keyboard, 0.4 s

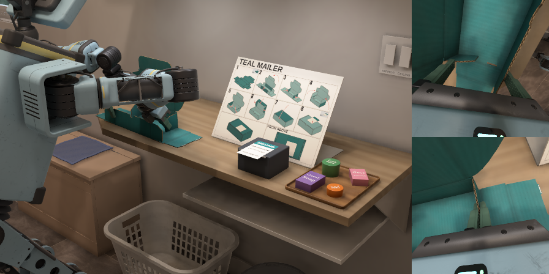R -153 710 1824, 43 79 44, 72 0 -70, 2. L -324 680 1948, 18 97 16, -66 24 -71, 110. Base. Camera 738, -1 38 92, 100 2 0

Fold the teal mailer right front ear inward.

R> a1 r40 s2 z16
